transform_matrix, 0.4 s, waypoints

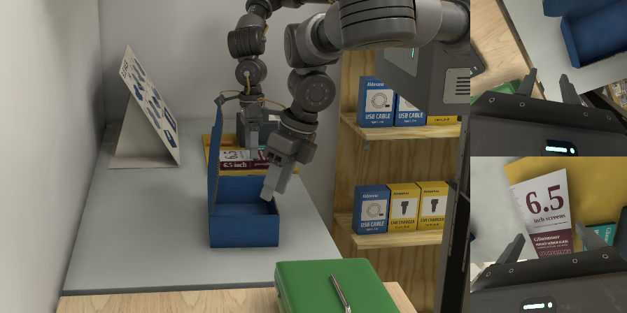R 420 -284 932, 0 12 -99, -1 -99 -12, 101. L 448 263 1040, 28 -8 -96, -58 -81 -10, 46. Camera 644 1407 1515, -10 -94 -33, -99 10 1
right matrix: 1.000 -0.006 -0.003 0.420 -0.005 -0.992 0.123 -0.284 -0.004 -0.123 -0.992 0.932; gripper: 0.101
left matrix: 0.765 -0.582 0.275 0.448 -0.586 -0.807 -0.076 0.263 0.266 -0.103 -0.958 1.040; gripper: 0.046

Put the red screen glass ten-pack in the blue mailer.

right matrix: 1.000 -0.004 0.005 0.420 -0.005 -0.993 0.121 -0.284 0.005 -0.121 -0.993 0.915; gripper: 0.076
left matrix: 0.765 -0.582 0.276 0.448 -0.586 -0.807 -0.075 0.263 0.267 -0.104 -0.958 1.040
